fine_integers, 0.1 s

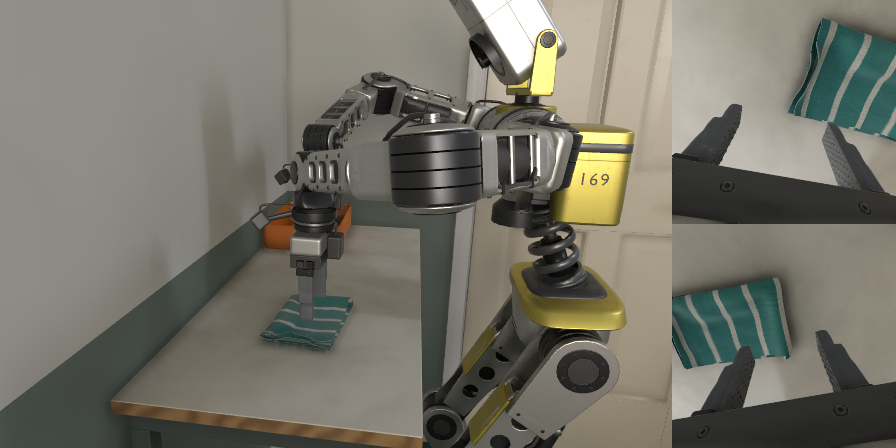R 414 38 923, 0 3 -100, 1 -100 -3, 61. L 375 253 899, 0 0 -100, 0 -100 0, 80. Base. Camera 207 968 1227, 18 -95 -26, -98 -19 2
41356,3809,92338,-31078,-128,-12,6077,37508,25251,89920,-31404,28,-68,7955,0,0,0

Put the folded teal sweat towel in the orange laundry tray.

41301,3969,91841,-31095,-141,-26,6077,37319,25559,90216,-31396,46,-50,7955,12,-1,-2
